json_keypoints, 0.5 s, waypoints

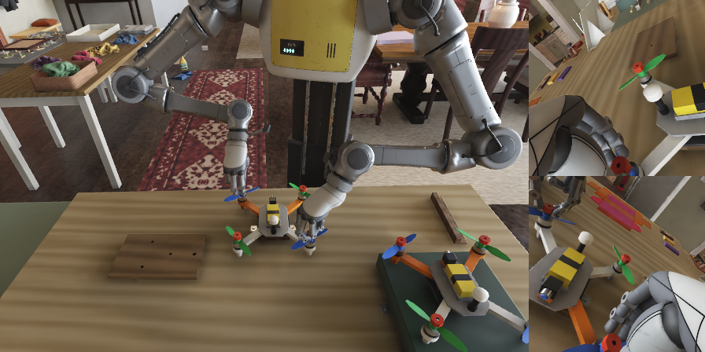R 277 -156 905, 0 0 -100, 98 21 0, 21, tips 15 31 134, 26 69 135, 6 68 134, -11 47 60. L 385 98 905, 0 0 -100, -82 57 0, 16, tips 16 -35 134, 26 -66 135, 7 -68 135, -11 -43 71. Base. Camera 976 220 1532, -74 -31 -59, -37 93 -3
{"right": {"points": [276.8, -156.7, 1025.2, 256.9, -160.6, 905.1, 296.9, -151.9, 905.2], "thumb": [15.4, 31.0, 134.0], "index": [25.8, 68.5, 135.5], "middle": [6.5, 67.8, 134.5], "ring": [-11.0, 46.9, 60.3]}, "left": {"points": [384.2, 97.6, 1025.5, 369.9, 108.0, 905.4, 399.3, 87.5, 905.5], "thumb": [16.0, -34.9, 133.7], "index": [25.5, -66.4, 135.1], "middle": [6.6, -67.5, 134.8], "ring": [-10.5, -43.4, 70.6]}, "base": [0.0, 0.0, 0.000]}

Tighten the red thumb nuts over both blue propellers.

{"right": {"points": [277.8, -156.0, 1025.1, 263.5, -176.8, 905.0, 291.5, -134.6, 905.1], "thumb": [15.0, 26.7, 134.1], "index": [25.7, 74.0, 135.5], "middle": [6.5, 73.8, 134.9], "ring": [-11.0, 43.8, 70.6]}, "left": {"points": [384.8, 97.5, 1025.1, 382.8, 107.8, 905.1, 386.4, 87.3, 905.1], "thumb": [17.9, -55.2, 127.1], "index": [23.6, -54.6, 132.3], "middle": [6.6, -57.1, 131.1], "ring": [-10.5, -43.5, 65.3]}, "base": [-0.7, 0.0, 0.000]}
